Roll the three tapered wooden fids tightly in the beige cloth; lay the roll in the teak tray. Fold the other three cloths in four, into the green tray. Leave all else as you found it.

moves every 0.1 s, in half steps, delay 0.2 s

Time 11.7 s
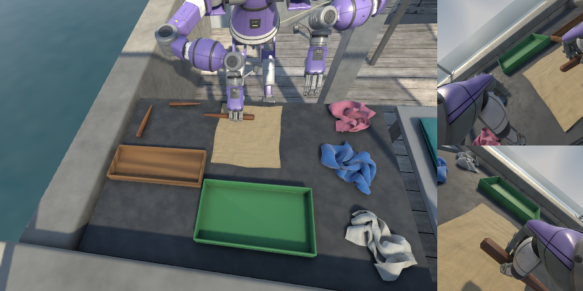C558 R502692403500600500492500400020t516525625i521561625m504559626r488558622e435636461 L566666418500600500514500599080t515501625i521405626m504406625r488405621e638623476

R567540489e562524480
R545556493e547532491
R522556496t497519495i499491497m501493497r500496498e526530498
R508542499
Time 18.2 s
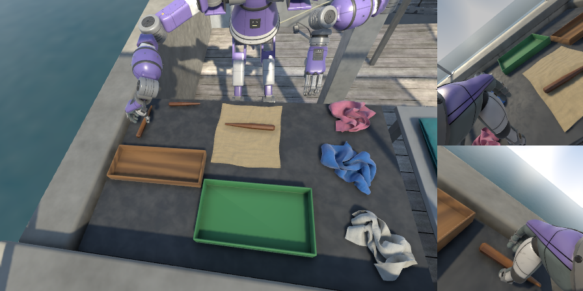C558 R388698411500600500401500516046t515516624i521577626m504577626r487577622e413636482 L566666418500600500514500599080t515501625i521405626m504406625r488405621e638623476

R494530502500498500500
R496530500t500501500i500499500
R498524500
R500516500
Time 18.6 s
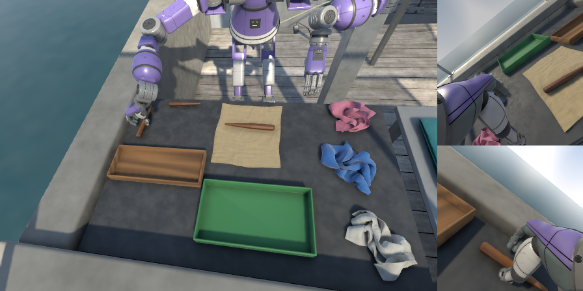C558 R386703412500600500401500514044t515517624i521576626m504576626r487577622e414638482 L566666418500600500514500599080t515501625i521405626m504406625r488405621e638623476

R500508500
hold
hold
hold
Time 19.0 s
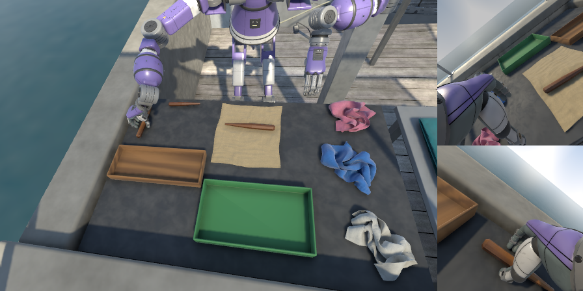C558 R385707412500600500401500514043t515518624i521576626m504576626r487577622e414640481 L566666418500600500514500599080t515501625i521405626m504406625r488405621e638623476

Rt500505500i500495500m500494500r500494500
hold
Ri500494500m500494500
Rt500504500i500494500m500494500r500494500
Rt500504500i500494500m500494500r500494500
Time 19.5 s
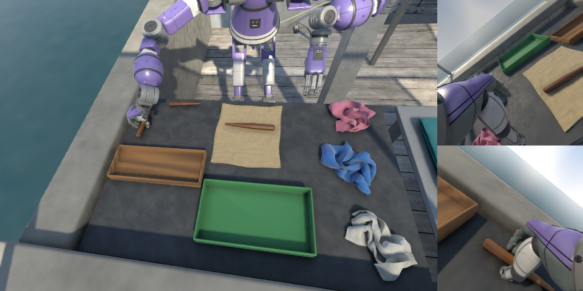C558 R385707412500600500401500514034t515522624i521571626m504571626r487571622e414640481 L566666418500600500514500599080t515501625i521405626m504406625r488405621e638623476

Rt500504500i500494500m500494500r500494500
Rt500504500i500494500m500494500r500494500
Rt500504500i500494500m500494500r500494500
Rt500505500i500494500m500494500r500494500
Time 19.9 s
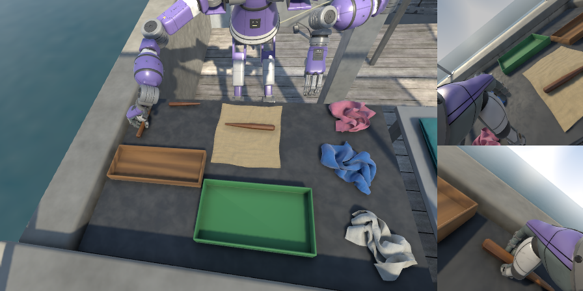C558 R385707412500600500401500514025t515525624i521565626m504565626r487566622e414640481 L566666418500600500514500599080t515501625i521405626m504406625r488405621e638623476

Rt500503499i500498499m500498499r500494500
R500500500500498500500t500510497i500495498m500498498
Rt501517495i500493497m500497498r500497499
Rt501519495i500491497m500496498r501497499
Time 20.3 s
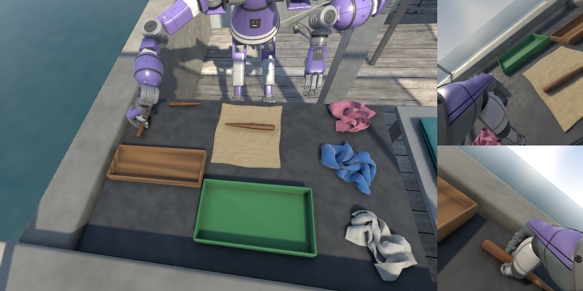C558 R385707412500600500401500514019t515526625i521561626m504560626r487559622e414640481 L566666418500600500514500599080t515501625i521405626m504406625r488405621e638623476

Ri499490497m500495498r501496498
hold
hold
R506476500500498500500i500489496r500498499
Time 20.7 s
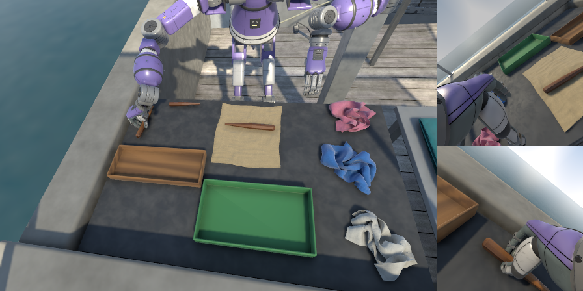C558 R385707412500600500401500513017t516528624i521561626m504560625r488558622e414640482 L566666418500600500514500599080t515501625i521405626m504406625r488405621e638623476

R514452501500494500500e485472511
R528434500498488500500
R544430501500484502500
R568444501500476504500t499518495
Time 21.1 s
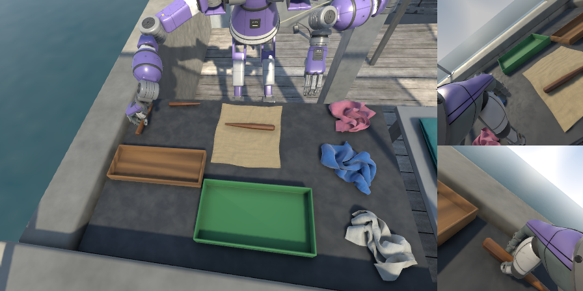C558 R387701412500600500401500510017t516528624i521561625m504560625r487558622e413637483 L566666418500600500514500599080t515501625i521405626m504406625r488405621e638623476

R588466500498472506500
R596480501498470506500
R598486499497470508500
R598490499497472508500e509496485
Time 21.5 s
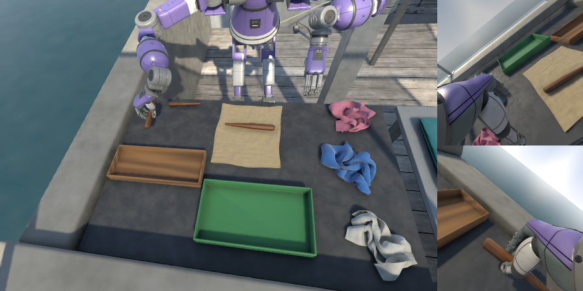C558 R403690411496600498400496492017t516528625i521561625m504560625r487558622e409633487 L566666418500600500514500599080t515501625i521405626m504406625r488405621e638623476

R600492499499472508500
R596492499497472510500
R598494499497472510500
R598494499497472510500
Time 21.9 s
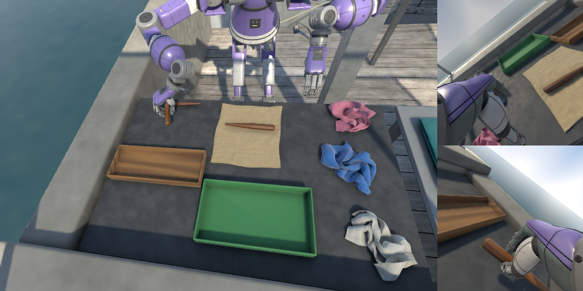C558 R424688411490599495405489471017t516528625i521561625m504560625r487558622e411633484 L566666418500600500514500599080t515501625i521405626m504406625r488405621e638623476

R600496499497470510500e529504464
R596496499497470510500e531500462
R598496499495470510500e537506461
R596500501495470510500e537506463
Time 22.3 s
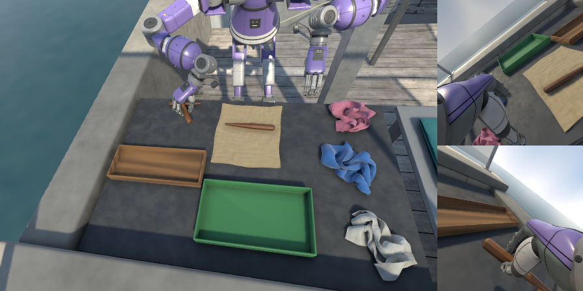C558 R445687410484598490415481452017t516528625i521561625m504560625r487558622e416635477 L566666418500600500514500599080t515501625i521405626m504406625r488405621e638623476

R594500501495468510500e541506463
R590502500493466510500e538506467
R582502502491468507500e536508472
R576502503489468507500e534508476
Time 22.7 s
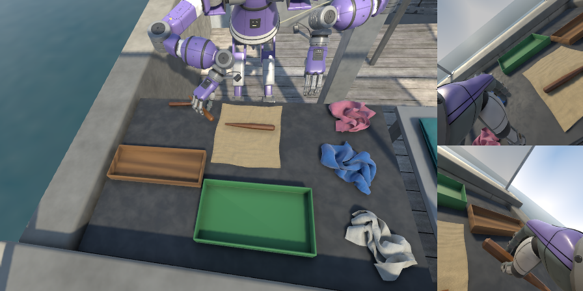C558 R463686410480596483428474436017t516528625i521561625m504560625r487558622e424636469 L566666418500600500514500599080t515501625i521405626m504406625r488405621e638623476

R574504503489468507500e532506478
R570506503489468507500t498518495i499490497m500496499e531506480
R570506501487468509500e531506480
R570508503487468507500e531508482
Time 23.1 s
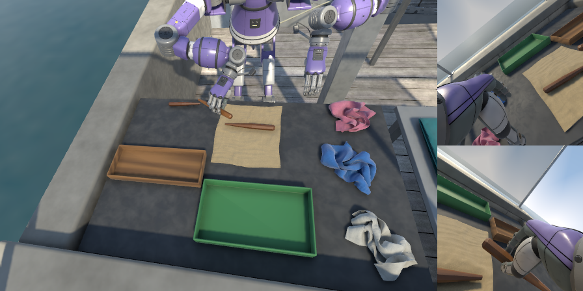C558 R482687410480593470449463422017t516528625i521561625m504560625r487558622e432637463 L566666418500600500514500599080t515501625i521405626m504406625r488405621e638623476

R568510503487468507500e531508484
R568512503487468507500e533508484
R568512503485470507500e533510484
R574518503485468507500e541512483
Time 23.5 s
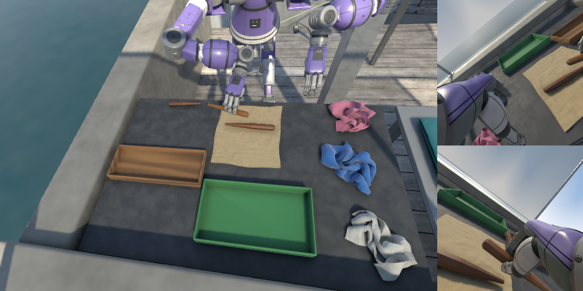C558 R497688409483588457471453417017t515528625i521561626m504560626r487559622e438639459 L566666418500600500514500599080t515501625i521405626m504406625r488405621e638622476

R576526501487470507500e545516483
R566544499492480503500e549528487
R552562496496490502500e549540493
R532558494e536536501
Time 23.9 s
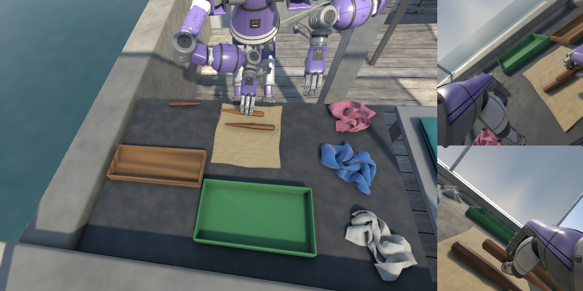C558 R513693409489583445492444417017t515528625i521561626m504560626r487559622e447642455 L566666418500600500514500599080t515501625i521405626m504406625r488405621e638623476

R514542497498498500500e518524503
R504524498
hold
hold
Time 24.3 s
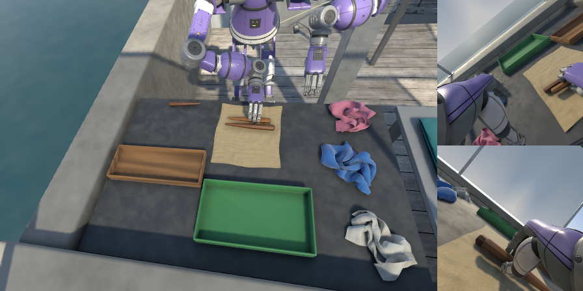C558 R519704408490582443495443418017t515528625i521561626m504560626r487559622e455649455 L566666418500600500514500599080t515501625i521405626m504406625r488405621e638622476

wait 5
R500498500
hold
hold
hold
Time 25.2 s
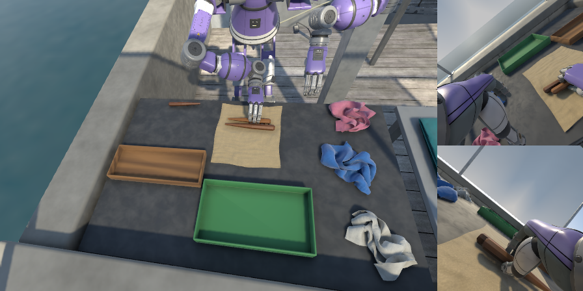C558 R519704408490582443495443418017t515528625i521561626m504560626r487559622e455649455 L566666418500600500514500599080t515501625i521405626m504406625r488405621e638623476

Rt499515495i500491497m500497498
Rt499513496i500492498m500497499
Rt499507499i500496499m500499500r500499499
R500498500t500501500i499500500m500500501r500500501
Rt500499500i500502500m500501500r500502500
Rt500499500m500502500
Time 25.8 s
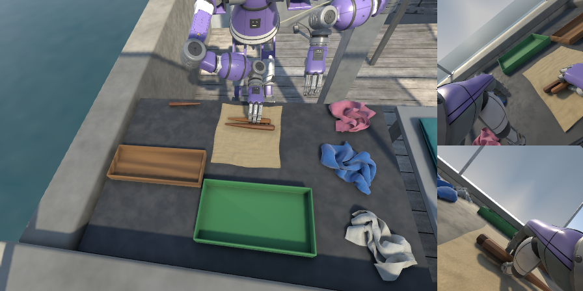C558 R519704408490582443495443418018t515527625i521561626m504561626r487559622e455649455 L566666418500600500514500599080t515501625i521405626m504406625r488405621e638623476

hold
hold
Rt500499500i500501500m500502500r500502500
hold
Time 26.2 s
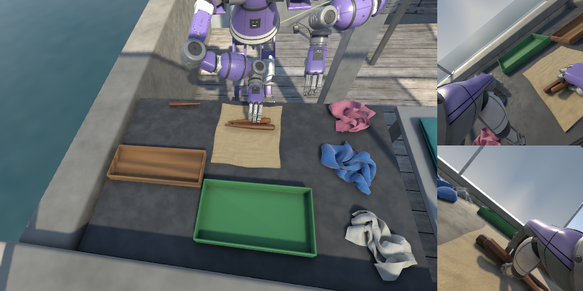C558 R519704408490582443495443418022t515526625i521563626m504562626r487561622e455649455 L566666418500600500514500599080t515501625i521405626m504406625r488405621e638623476

Rt500501500i500502500m500503500r500505500
Rt500503499m500502499
Rt500502499i500502499m500502499r500504500
hold
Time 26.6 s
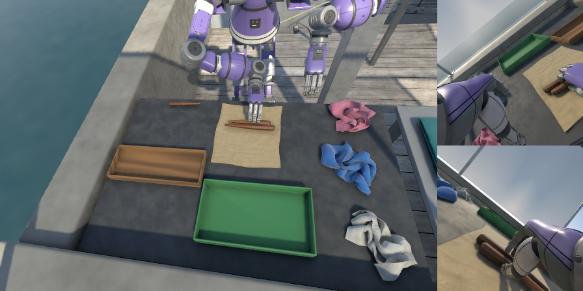C558 R519704408490582443495443418024t515526625i521564626m504565626r487564622e455649455 L566666418500600500514500599080t515501625i521405626m504406625r488405621e638623476

hold
Ri500501500
R500498500t500498500i500502500m500502500r500502500
hold
Rt500497500i500503500m500503500r500503500
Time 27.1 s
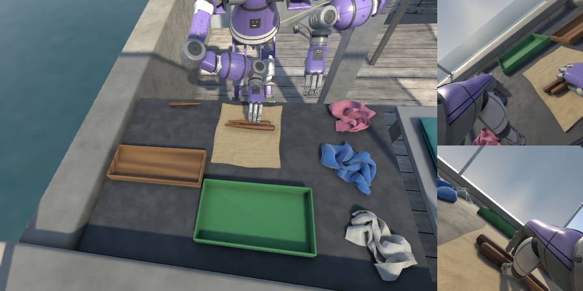C558 R519704408490582443495443418024t515527624i521566625m504566625r487567622e455649455 L566666418500600500514500599080t515501625i521405626m504406625r488405621e638623476

hold
hold
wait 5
R498486502506502496500t500498500i500502500m500502500r500502500
R498470502513504493500t500496500i500504500m500504500r500504500
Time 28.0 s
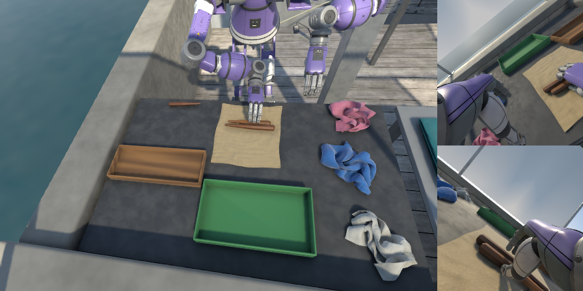C558 R519704408490582443495443418030t515524624i521569625m504570625r487570622e455649455 L566666418500600500514500599080t515501625i521405626m504406625r488405621e638623476

R492454505519504491500
R479448513525504490500m500503500e460458501
R453452519525502492500e437452512
R426462525522500496500e414458530
